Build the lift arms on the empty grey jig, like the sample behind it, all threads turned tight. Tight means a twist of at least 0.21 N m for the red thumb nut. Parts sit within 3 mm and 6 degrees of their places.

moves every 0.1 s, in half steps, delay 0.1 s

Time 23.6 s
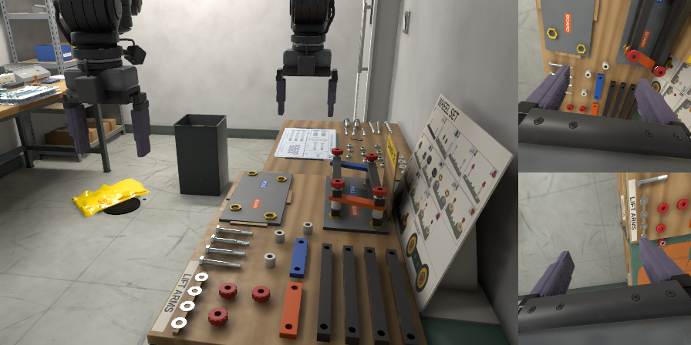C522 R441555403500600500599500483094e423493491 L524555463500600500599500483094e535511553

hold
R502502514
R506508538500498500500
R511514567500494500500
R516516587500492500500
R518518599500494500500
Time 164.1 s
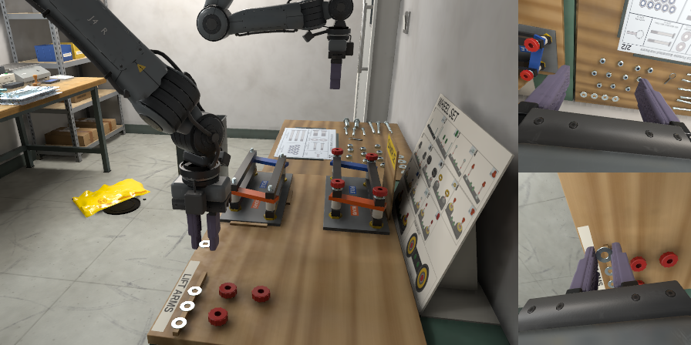C522 R475601415500600500599500483023e417479399 L556558559500600500518500598094e467513571

R517470603e488516532
R519476605e494522533
R521478606e500526531
R519480605e509530526
R519482605e521534520
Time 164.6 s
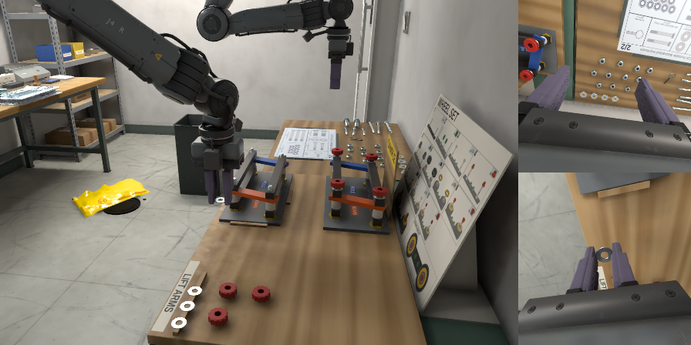C522 R480594441500600500599500483023e416484406 L556558559500600500518500598094e467513571

R520486608e536542515
R520488608e551550512
R518492607e565556512
R516494607e576560519
R516498607e582562530
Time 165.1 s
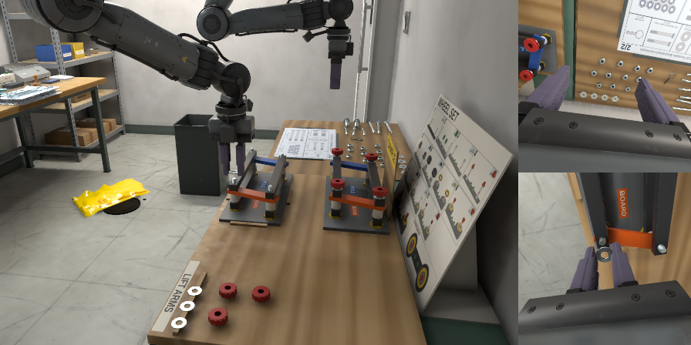C522 R485591471500600500599500483023e428496411 L556558559500600500518500598094e467513571

R516500607e583560544
R518502609e579552558
R518506609e568544570
R518508607e556536580
R517508605e545528586
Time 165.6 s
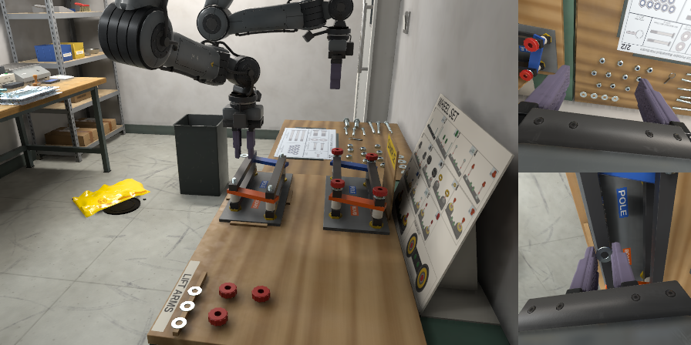C522 R490592500500600500599499483023e450512424 L556558559500600500518500598094e467513571

R516508597e535520584
R512506576e524510568
R508504552e513504547
R503502525
R500500508
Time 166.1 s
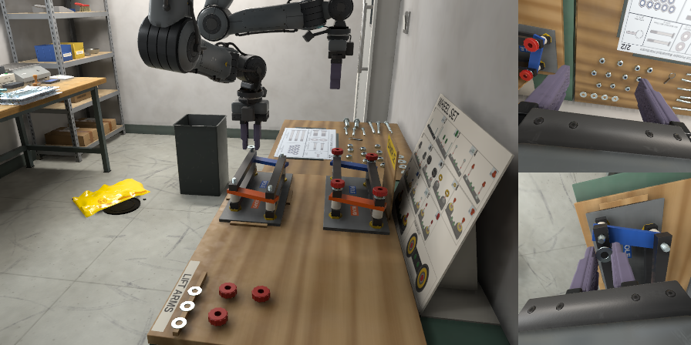C522 R493594521500600500599500483023e459516444 L556558559500600500518500598094e467513571

hold
hold
R500502508
R501504515
R501504515
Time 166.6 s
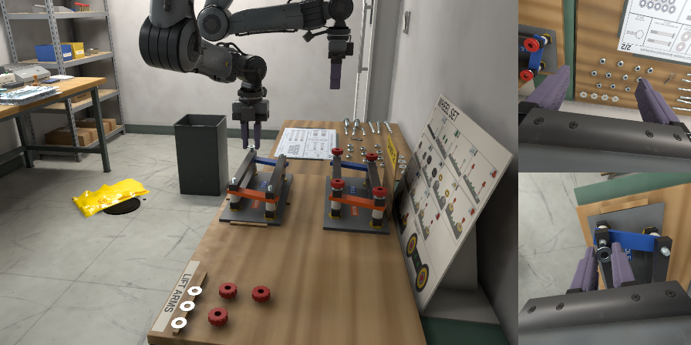C522 R494594522500600500599500483023e459516446 L556558558500600500518500598094e467513571

R502504511
R501508506
R500510502502502500500
R498512498
R500512498500500500500
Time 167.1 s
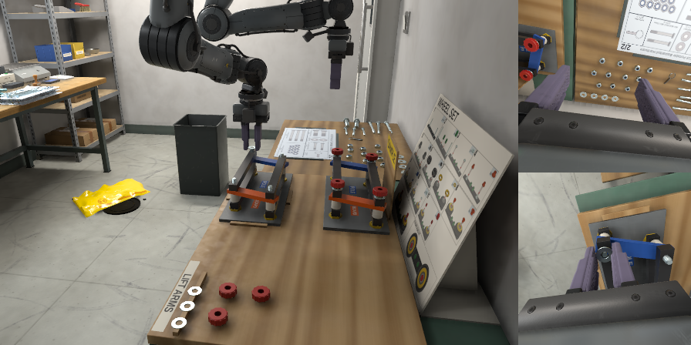C522 R494596524500600501598500482023e458516449 L556558559500600500518500598094e467513571

R502512500
R500512500500500500513
hold
hold
hold
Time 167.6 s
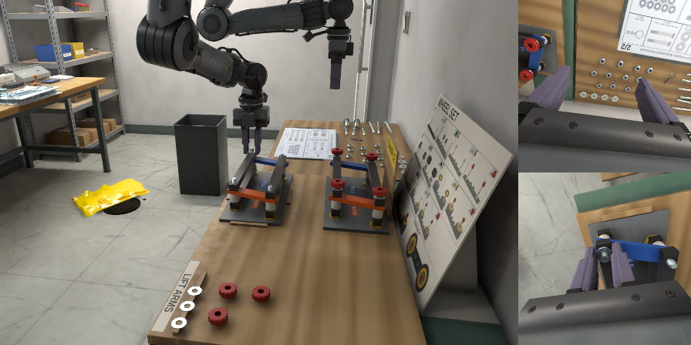C522 R494599524500600500598500483023e457516450 L556558559500600500518500598094e467513571

hold
hold
hold
hold
R501476494
R497456481
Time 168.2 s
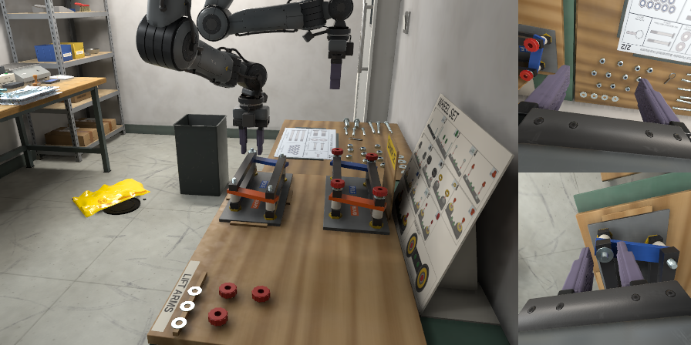C522 R494598524500600500598500483036e457516450 L556558559500600500518500598094e467513571

R492458448500500500503
R485468418
R481482399
R479494394e461476407
R479500394
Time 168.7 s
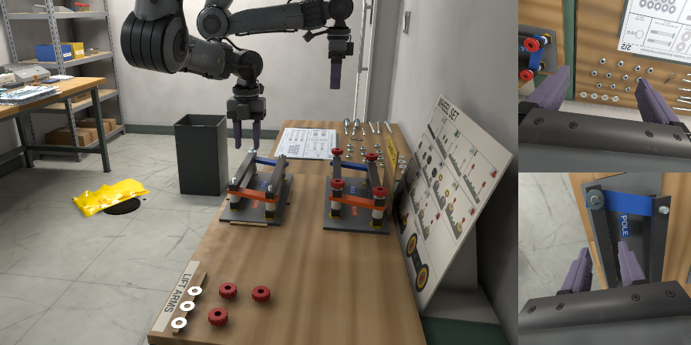C522 R490589505500600501599500483039e455515432 L556558559500600500518500598094e467513571

R482500393
R482500393
R481502395e418444450
R481504395
R483506395
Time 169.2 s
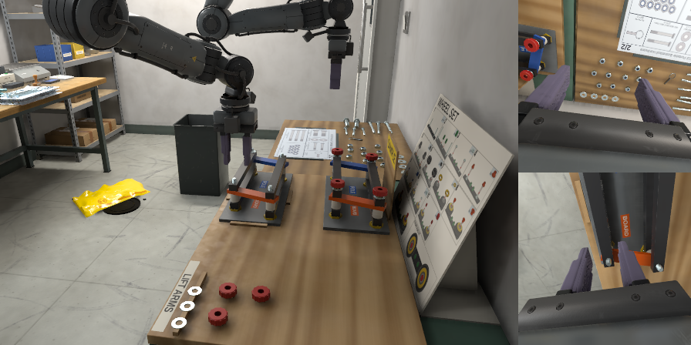C522 R485589476500600501599500483039e435502413 L556558559500600500518500598094e467513571

R481508395e425440490
R484510393
R484514391498500500500
R481518395e469462492
R481520395e485470483
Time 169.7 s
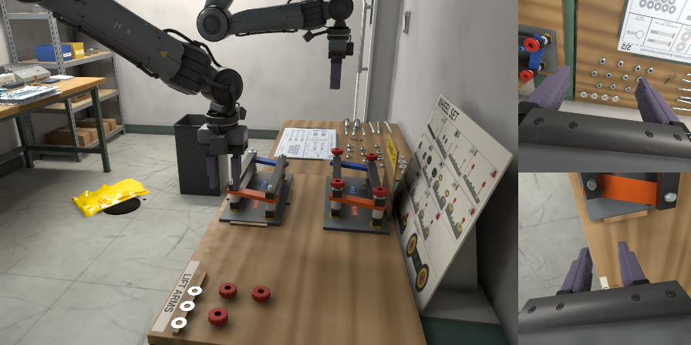C522 R480592447500600500598500483039e416487411 L556558559500600500518500598094e467513571

R484522393e492476476
R483526397e501482474
R483528397e508486471
R483528399e512488472
R483530399e516492470
